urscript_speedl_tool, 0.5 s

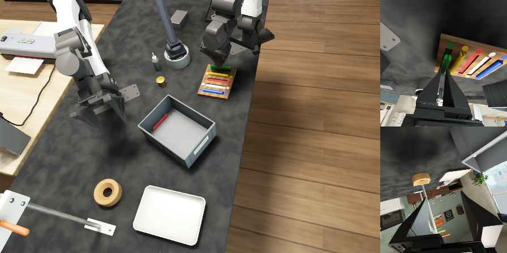R -324 595 371, 32 56 -76, 95 -16 28, 75. L 10 686 658, -37 92 12, -30 0 -95, 11. Camera 730, -13 86 50, 99 15 0

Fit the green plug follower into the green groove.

speedl(in_tool([0.000, 0.000, 0.000, 0.00, 0.00, 0.00]), a=5) # right
rq_move(0) # right
speedl(in_tool([0.010, -0.002, 0.015, 0.00, 0.07, 0.01]), a=5) # left
rq_move(227) # left
